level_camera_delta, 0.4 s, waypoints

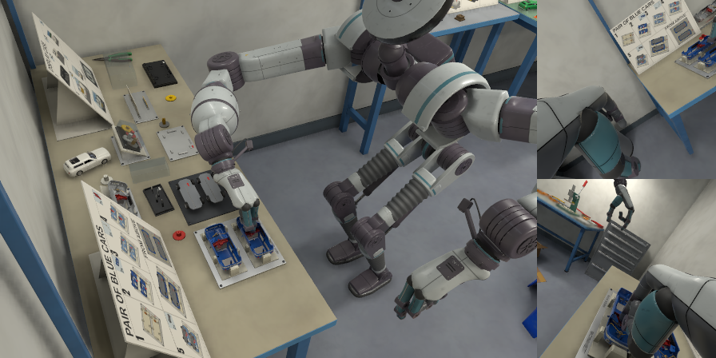R 1 952 779, 18 95 -26, 41 -32 -86, 0, tips 30 54 100, 26 59 153, 8 55 93. L 358 823 480, 0 100 0, 90 0 43, 40, tips 21 -16 153, 21 -99 155, 9 -54 92. Base. Camera 998, 4 70 71, 100 -5 0

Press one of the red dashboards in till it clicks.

R499498500503500501500t501501500i500499500m500500500 L499501499501500499499t500500500i500499500m500500500 B500500500
